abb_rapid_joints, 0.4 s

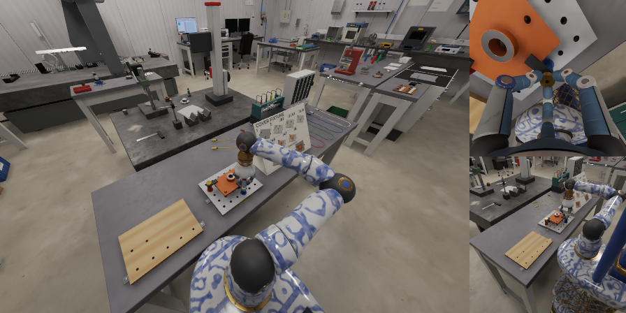R joints 100 81 108 126 -73 100 -168, 331 -213 88, 0 -1 -100, -96 -28 1, 19, tips 0 -18 145, 15 8 146, -15 9 145. Torso joints 524. Base. Camera 5 100 684, 57 -45 -68, -62 -79 0
MoveAbsJ [100.0,81.3,108.0,125.7,-72.5,99.6,-167.9], vmax, fine, tool0;
g_MoveTo 18.9;
Set_thumb [0.0,-18.0,145.2];
Set_index [14.9,8.2,145.7];
Set_middle [-15.1,8.6,145.4];
Set_torso [524.2];
Set_base [0.0,0.0,0.0];

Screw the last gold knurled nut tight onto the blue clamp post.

MoveAbsJ [100.4,81.2,106.8,126.2,-73.2,98.5,-164.5], vmax, fine, tool0;
g_MoveTo 4.4;
Set_thumb [0.0,3.2,133.5];
Set_index [-13.6,-6.3,125.7];
Set_middle [11.4,-8.8,126.4];
Set_base [0.2,-0.2,0.0];
